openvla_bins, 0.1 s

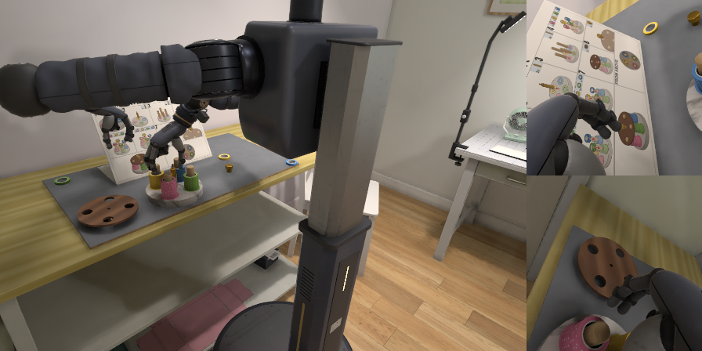R -282 -24 955, -4 89 45, -88 18 -44, 58, tips 15 10 125, 24 83 125, 7 83 126, -10 41 63, -22 40 57. L -458 -109 1023, -4 89 45, -42 39 -82, 58, tips 15 -10 124, 24 -83 125, 7 -83 125, -10 -40 66, -21 -39 59. Base. Camera 550, 4 -89 -45

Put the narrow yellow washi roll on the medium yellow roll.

139 117 135 128 128 128 158 128 128 128 128 128 128 128 128 128 127 128 129 128 128 128 139 123 135 128 128 128 156 128 128 128 128 128 128 128 128 128 128 128 128 128 128 128 128 128 128
